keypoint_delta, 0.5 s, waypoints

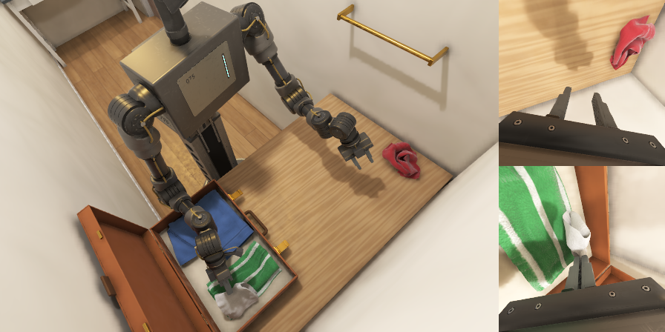R -220 1035 78, 19 75 -63, 49 -63 -60, 2. L 318 966 520, 48 83 -28, 87 -40 30, 40. Base. Camera 1927, -12 87 48, 99 14 0

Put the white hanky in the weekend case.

R474534532499500501504494496 L500500500 B500500500
